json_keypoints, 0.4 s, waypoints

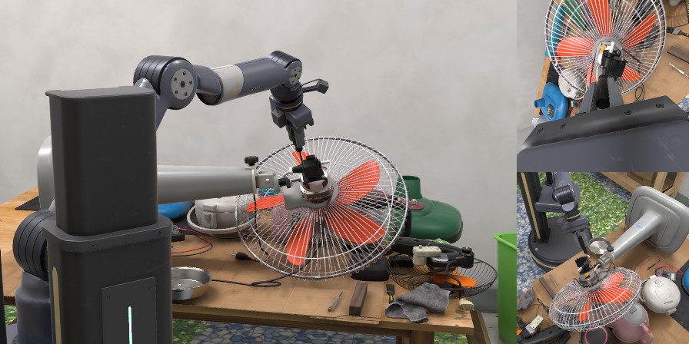R 261 -684 367, 36 -48 -80, -92 -3 -40, 21. Camera -1120 416 683, 79 -57 -22, -58 -82 1
{"arm": {"points": [218.2, -626.1, 463.3, 280.0, -683.5, 375.5, 242.7, -684.6, 359.4]}}

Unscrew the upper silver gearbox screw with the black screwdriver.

{"arm": {"points": [217.4, -626.7, 463.9, 269.1, -688.2, 374.1, 253.7, -681.4, 362.9]}}
